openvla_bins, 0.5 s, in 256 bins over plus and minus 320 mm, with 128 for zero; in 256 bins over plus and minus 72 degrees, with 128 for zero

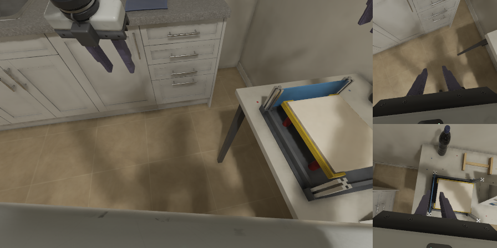R 453 -248 403, 29 49 82, 17 82 -54, 30. L -178 -154 444, 2 29 96, 100 4 -3, 50. Base. Head 3 56. Camera 1331, 0 -56 -83

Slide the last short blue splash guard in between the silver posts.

129 128 128 128 128 128 60 129 128 128 128 128 128 99 87 132 108 128 128
